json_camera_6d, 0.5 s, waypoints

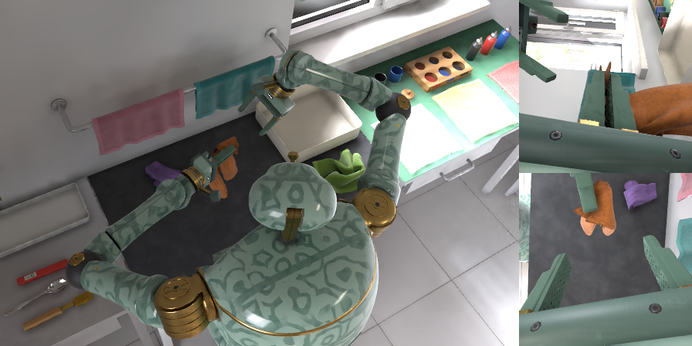R -17 -147 1378, -54 56 63, -65 -75 11, 78. L -82 -64 1415, 71 -59 38, -14 42 90, 4. Base. Camera 1451, 6 -56 -83
{"right": {"position": [-0.017, -0.147, 1.378], "rotation": [-0.530, 0.349, -0.773, -0.653, -0.749, 0.109], "gripper": 0.078}, "left": {"position": [-0.082, -0.064, 1.415], "rotation": [0.687, 0.694, -0.214, -0.140, 0.416, 0.899], "gripper": 0.004}, "base": [0.000, 0.000, 0.000]}

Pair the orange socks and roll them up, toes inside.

{"right": {"position": [-0.003, -0.146, 1.417], "rotation": [-0.419, 0.118, -0.900, -0.676, -0.702, 0.222], "gripper": 0.059}, "left": {"position": [-0.082, -0.064, 1.415], "rotation": [0.688, 0.693, -0.214, -0.138, 0.415, 0.899], "gripper": 0.003}, "base": [0.000, 0.000, 0.000]}
